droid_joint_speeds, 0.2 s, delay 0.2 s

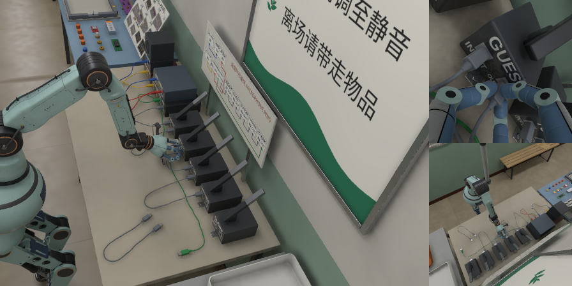R joints -2 43 116 2 -45 59, 611 21 45, 85 1 -53, 28 -86 43, 9, tips 0 -13 145, 7 4 143, -14 8 146. Torso joints 258. Base. Camera 130 -1200 1358, 34 64 -69, 93 -35 13

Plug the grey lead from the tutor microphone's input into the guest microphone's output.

[0.00, 0.00, 0.00, 0.00, 0.00, 0.00, 0.88, 0.000, 0.000, 0.000, 0.005, 0.001, 0.006, 0.000, 0.000, 0.000, 0.000, 0.002, 0.000, 0.00]
